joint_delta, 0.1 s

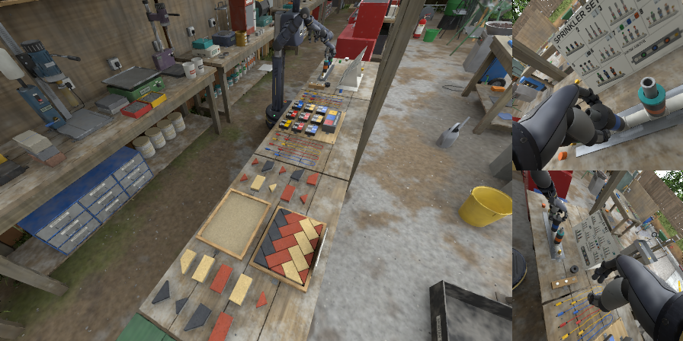R joints 14 80 33 97 109 -107 -29, 372 -481 423, 0 1 -100, 71 71 0, 27, tips 15 26 124, 23 68 126, 7 68 125, -10 40 66, -21 39 59. L joints 57 16 -75 120 25 -112 88, 440 -3 159, 0 -1 -100, -99 -12 0, 51, tips 15 -12 124, 24 -78 126, 6 -78 126, -10 -40 66, -22 -39 59. Torso joints 732. Base. Camera 864 -2421 959, -34 60 -72, 89 45 -5

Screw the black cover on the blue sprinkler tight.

R500499502500499499500501t500500500r500500500l500500500 L503504499502506510485498t500497500i500502500m500501499r500500499l500500500 B500500500
